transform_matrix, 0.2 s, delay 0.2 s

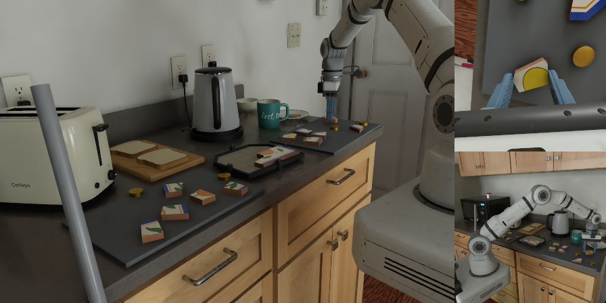R 622 -362 38, 0 0 -100, -52 85 0, 51. Base. Camera -167 722 351, 75 -59 -32, -63 -78 -4
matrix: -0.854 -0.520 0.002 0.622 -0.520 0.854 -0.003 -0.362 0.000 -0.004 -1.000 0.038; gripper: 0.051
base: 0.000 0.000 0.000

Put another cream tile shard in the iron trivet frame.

matrix: -0.890 -0.455 0.002 0.610 -0.455 0.890 -0.004 -0.312 0.000 -0.005 -1.000 0.085; gripper: 0.045
